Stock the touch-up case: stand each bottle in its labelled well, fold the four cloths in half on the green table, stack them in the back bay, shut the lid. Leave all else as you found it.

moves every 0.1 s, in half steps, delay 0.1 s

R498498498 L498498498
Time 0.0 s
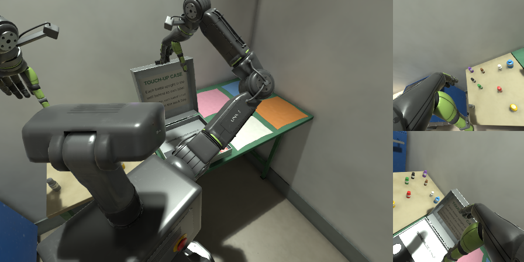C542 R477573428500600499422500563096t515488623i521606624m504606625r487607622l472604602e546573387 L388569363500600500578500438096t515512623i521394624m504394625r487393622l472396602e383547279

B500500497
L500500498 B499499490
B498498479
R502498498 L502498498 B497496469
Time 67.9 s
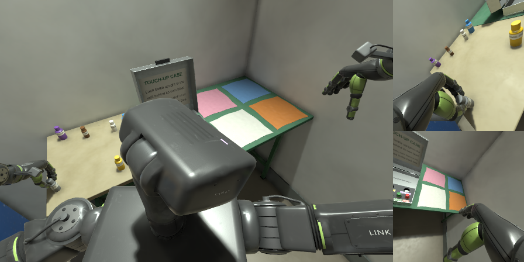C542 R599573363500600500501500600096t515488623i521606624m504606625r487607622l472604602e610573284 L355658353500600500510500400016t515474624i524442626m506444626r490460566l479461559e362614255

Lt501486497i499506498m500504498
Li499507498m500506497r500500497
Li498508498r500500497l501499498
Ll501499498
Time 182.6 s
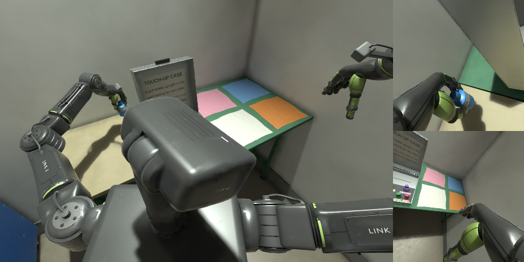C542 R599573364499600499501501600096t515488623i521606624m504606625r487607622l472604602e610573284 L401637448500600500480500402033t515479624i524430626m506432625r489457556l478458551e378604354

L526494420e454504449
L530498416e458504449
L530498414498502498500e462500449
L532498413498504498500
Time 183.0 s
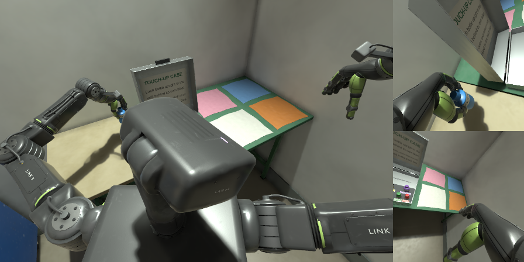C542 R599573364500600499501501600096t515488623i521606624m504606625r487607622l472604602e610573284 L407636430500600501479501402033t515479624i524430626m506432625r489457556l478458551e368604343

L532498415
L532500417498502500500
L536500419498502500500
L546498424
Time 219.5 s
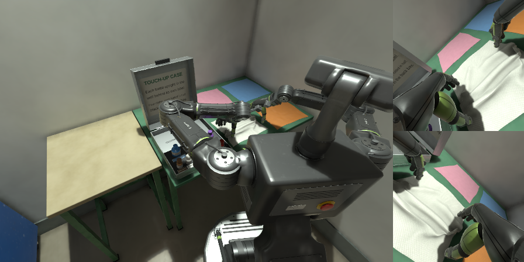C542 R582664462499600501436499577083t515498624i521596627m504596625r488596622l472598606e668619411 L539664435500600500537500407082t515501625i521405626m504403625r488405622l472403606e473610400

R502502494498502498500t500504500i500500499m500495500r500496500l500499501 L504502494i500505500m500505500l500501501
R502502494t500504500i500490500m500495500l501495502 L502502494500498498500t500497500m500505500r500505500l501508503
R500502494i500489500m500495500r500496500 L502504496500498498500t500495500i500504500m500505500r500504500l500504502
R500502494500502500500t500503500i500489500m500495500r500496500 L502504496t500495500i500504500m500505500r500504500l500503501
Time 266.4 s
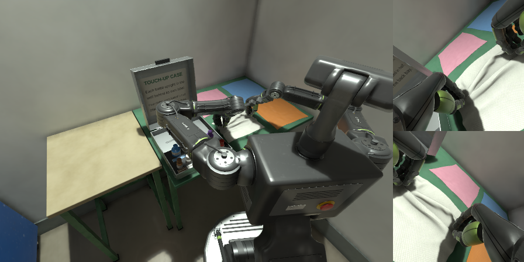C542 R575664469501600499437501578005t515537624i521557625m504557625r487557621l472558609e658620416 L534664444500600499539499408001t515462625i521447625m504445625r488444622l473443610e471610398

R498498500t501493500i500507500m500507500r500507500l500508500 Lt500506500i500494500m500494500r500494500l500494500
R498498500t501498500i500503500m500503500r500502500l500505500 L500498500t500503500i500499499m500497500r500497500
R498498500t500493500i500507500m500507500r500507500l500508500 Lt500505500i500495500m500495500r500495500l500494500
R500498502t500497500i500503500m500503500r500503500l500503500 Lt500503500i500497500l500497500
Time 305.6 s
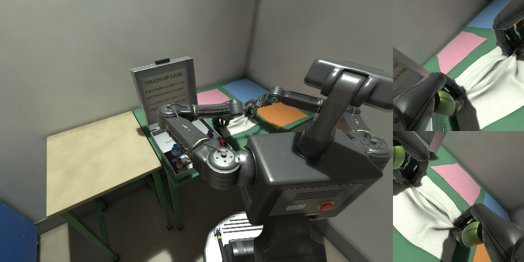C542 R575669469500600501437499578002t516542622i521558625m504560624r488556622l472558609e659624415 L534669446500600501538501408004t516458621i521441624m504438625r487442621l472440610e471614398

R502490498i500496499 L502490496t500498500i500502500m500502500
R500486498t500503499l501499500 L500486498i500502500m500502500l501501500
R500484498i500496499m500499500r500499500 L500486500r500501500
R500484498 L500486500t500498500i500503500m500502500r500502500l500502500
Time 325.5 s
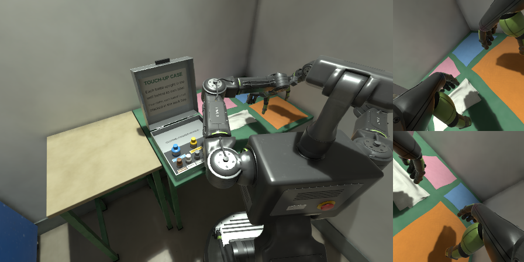C542 R616644486503600504437499577081t515499624i521594626m504595625r487595622l472596606e675611407 L579644458500600501535501406080t515501624i521406625m504406625r487405622l473408608e514593411

L498498498
hold
hold
L496498498
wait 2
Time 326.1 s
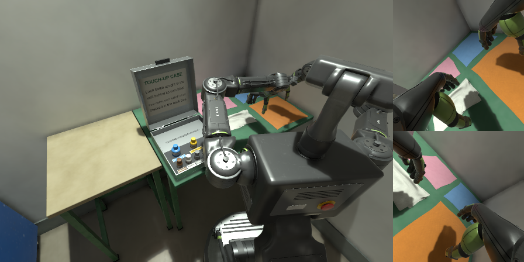C542 R616644487503600504437499577081t515499624i521594626m504595625r487595622l472596606e675611407 L579644458500600501535501406080t515501624i521406625m504406625r487405622l473408608e514592411

hold
L498500498 B504500495
B513501481
R498500500 B525502463
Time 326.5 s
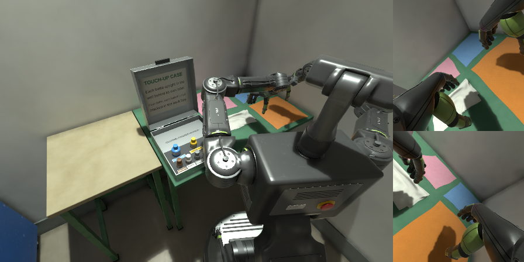C542 R618643487503600505438498578081t515499624i521594626m504595625r487595622l472596606e675611407 L580644459500600501534501406080t515501624i521406625m504406625r487405622l473408608e514593412

B532502453
B531502456
B522502469
L497492490 B509501486
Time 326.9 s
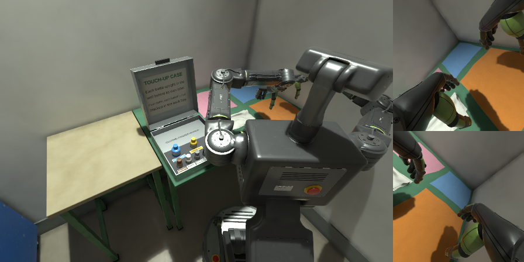C542 R636645494503600503448499586081t515499624i521594626m504595625r487595622l472596606e682611406 L595645471500600500521500402081t515501624i521406625m504406625r487405622l473408608e524593431

hold
hold
hold
hold
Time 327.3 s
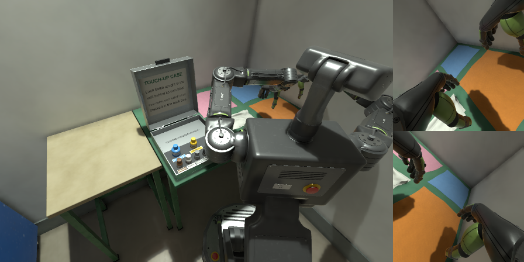C542 R638643492504600504449498586081t515499624i521594626m504595625r487595622l472596606e684611405 L597643469500600501520501402081t515501624i521406625m504406625r487405622l473408608e525592434

hold
hold
hold
hold
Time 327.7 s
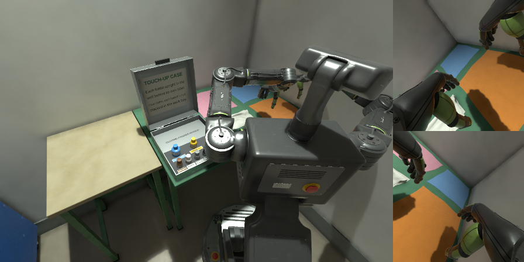C542 R637644493504600504449499586081t515499624i521594626m504595625r487595622l472596606e684611406 L597644471500600501520501402081t515501624i521406625m504406625r487405622l473408608e525593434

hold
R500510502 L500510504
R504524506 L503524508
R509536507 L507536510
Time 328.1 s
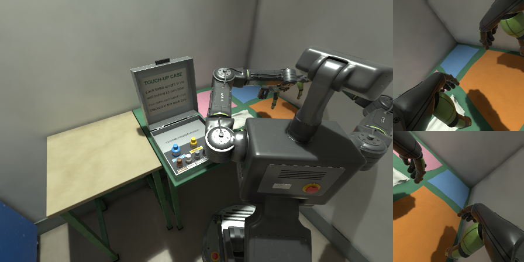C542 R638646493504600504449498586081t515499624i521594626m504595625r487595622l472596606e684612406 L597646471500600501520501402081t515501624i521406625m504406625r487405622l473408608e526593434

R509540509 L509542511
R509544511 L509546513
R511546511 L507546514
R509542509 L507544512e512548503
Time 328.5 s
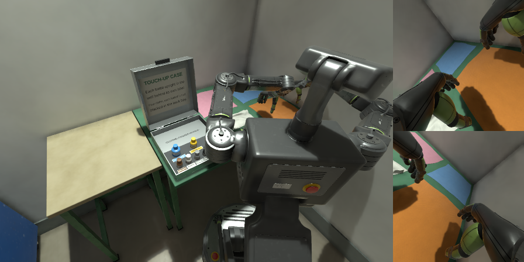C542 R641655496504600504449499586081t515499624i521594626m504595625r487595622l472596606e683616406 L599656474500600501520501402081t515501624i521406625m504406625r487405622l473408608e528599435

R504536506 L505540508e512554503
R502534502e498510500 L500534504e506550502
R500528500e498510500 L498530500e502538502
R500524498 L498526498e504526500
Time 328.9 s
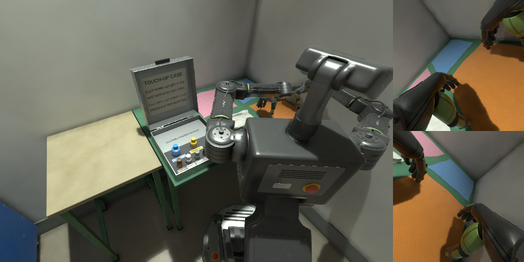C542 R642664497504600504449499586081t515499624i521594626m504595625r487595622l472596606e682619406 L600664476500600500520501402081t515501624i521406625m504406625r487405622l473408608e530609435

R498520498 L498520498e506524500
R498514498 L498514498e502528498
R498508498 L498510500e502524498
R498508498 L498508500500498500500e502512498
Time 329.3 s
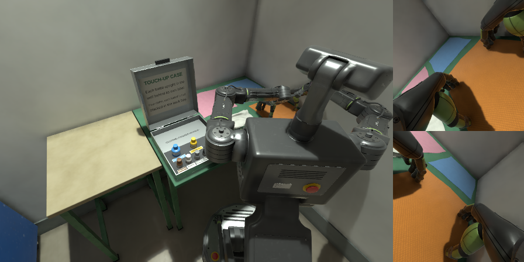C542 R642668497504600504449499586081t515499624i521594626m504595625r487595622l472596606e682621406 L600669476500600501520501402081t515501624i521406625m504406625r487405622l473408608e530615435

R498508498 L498508498
hold
Rt501500500 Lm500500501
Lt501500500
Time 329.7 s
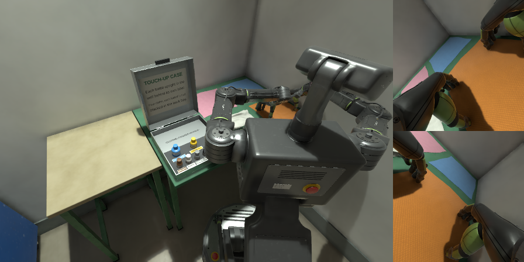C542 R642669498504600504449499586081t514499624i521594626m504595625r487595622l472596606e682621406 L600669476500600501520501402081t514501624i521406625m504405625r487405622l473408608e530616435

Rt502501500
Rt501502501r500496500l500497501 Lt501497501i500501500m500501501r500505500l499500500
Rt501507501i500498500m500499500r500494500l500495502 Lt501498501r500501500l499497499
Rt501511501i499495500m500497500 Lt501497501l499497499
Rt501514501i499494501m500496500 Lt501498500i500501500r500502500l499499500
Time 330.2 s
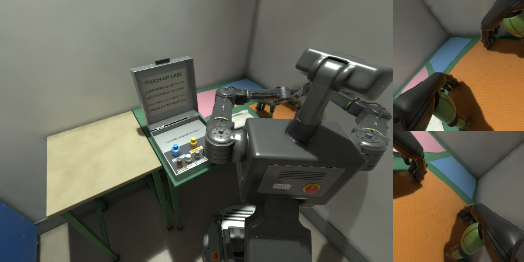C542 R642669498504600503449499586081t514499624i521594626m504595625r487592621l472593607e682621406 L600669476500600501520501402080t514501624i521406625m504406625r487408622l473409608e530616435

Rt501500500i500501500m501500500r500503500l500502499 Lt501494500i500503500m500502500r500505500l500503501
Rt501505501i500499500m500499500r500498500l500498501 Lt501490501i500505501m500503500
Rt501509501i500497500m500499500 Lt501487501i500506501m500505500l500503501
Rt501513501i500495500m500497500 Lt501487501i500505500r500502500
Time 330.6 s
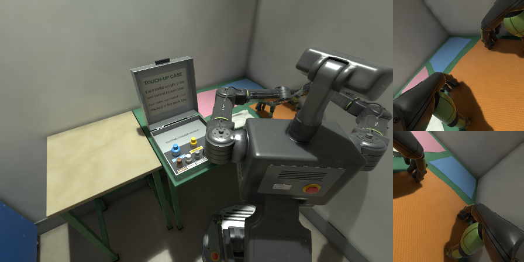C542 R642669497504600503449499586077t514500624i521591626m504592625r487591622l472592608e682621406 L600669476500600501520501402078t514500624i521409625m504406625r487411622l472409609e530616435

Li500504500
L498508498t501489500
Rt501513500i500497500m500499500r500499500l500499500 Lt501488500i500503500m500505500r500501500l500502500
Rm500499500 Lr500501500
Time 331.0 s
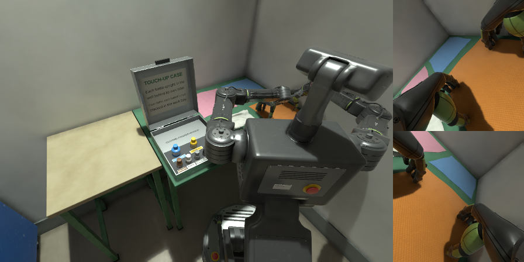C542 R642669497504600503449499586073t514501625i521587626m504590625r487588621l472589609e682621406 L601669476500600501520501402072t514496625i521413626m504407625r487413622l472411609e530616435

Rt501513500i500497500m500498500r500498500l500499500 Lt501489500i500504500m500506500r500502500l500502500
Rt501513500i500496500m500497500r500497500l500498500 Lt501488500i500504500m500506500r500503500l500502500
Rt501513500r500497500
Rt501513500i500496500m500497500r500497500l500498500 Lt502488500i500504500m500505500r500503500l500502500
Rt501514500i500496500m500497500r500497500l500498500 Li500504500m500505500l500502500
Ri500496500r500497500l500497500 Lt502488500i500504500r500502500
Rt502514499i500496499m500497499r500497500 Li500504500m500505500r500502500
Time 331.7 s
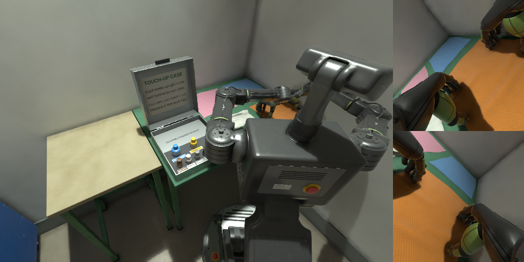C542 R642669497504600503449499586063t514506625i521583626m504585625r488583621l472585609e682621406 L601669476500600501520501402063t514493625i521416626m504412625r487417622l472416609e531616435

Rt502514499i500496499l500498500 Lt501488500i500504500r500502500l500501500
Rt502514499i500496499m500497499r500497500l500497500 Lm500504500r500502500l500502500
Rt502514499i500496500m500496500r500496500l500496500 Lt501488499i500504500m500504500
Rt501510499i500498500r500496500l500496500 Lt502488499r500502500
